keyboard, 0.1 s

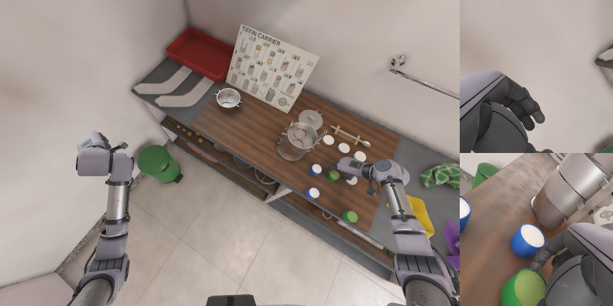R 498 808 208, 0 100 0, -77 0 64, 29, tips 15 15 124, 23 75 125, 5 44 72, -11 40 64, -27 37 58. L -471 621 268, -18 97 18, 68 26 -69, 32, tips 15 -23 124, 23 -71 125, 5 -71 125, -13 -71 121, -33 -71 109. Base. Camera 856, 0 93 36, 100 0 0

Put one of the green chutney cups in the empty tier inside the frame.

R> a2 r14 x16 thumb 1 2 -1 index 1 -2 0 middle 0 0 -1 ring 0 0 -1 little 0 0 -1 L> x1
